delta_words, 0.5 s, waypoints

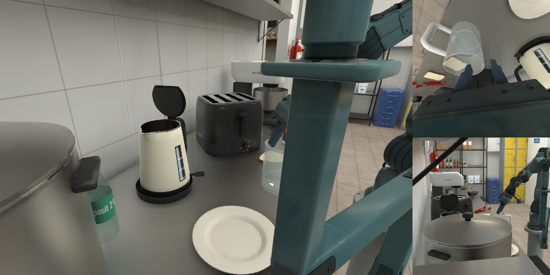R 196 229 556, -20 90 39, -89 0 -46, 42. Camera 412, -1 37 93, 100 2 0

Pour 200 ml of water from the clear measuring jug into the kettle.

R left 6 down 25 away 10 tipaway 0
